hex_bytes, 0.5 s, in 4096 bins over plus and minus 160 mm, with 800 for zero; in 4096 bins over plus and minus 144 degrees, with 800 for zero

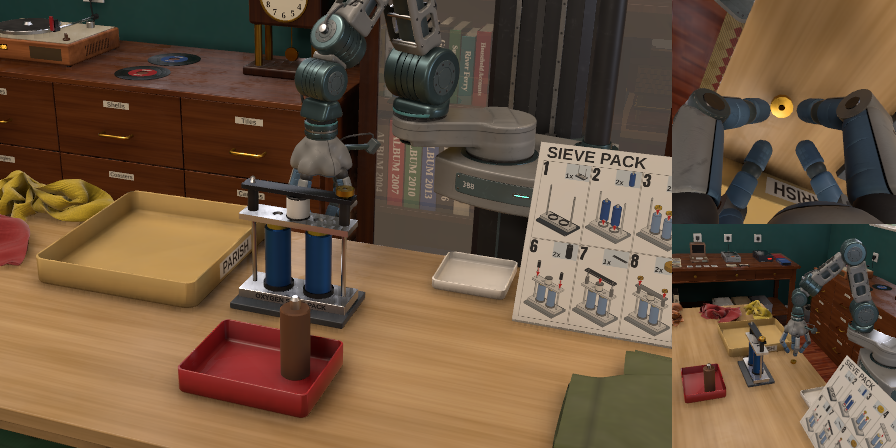R -19 700 1674, 1 100 0, -57 0 -82, 42, tips 0 -31 157, 30 0 157, 0 31 157, -31 0 157. Base. Camera 777, 0 39 92, 100 -1 0

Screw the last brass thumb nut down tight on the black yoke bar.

7FA7F19047FE8017ABBCC800800800800800800800800800800800800800800800
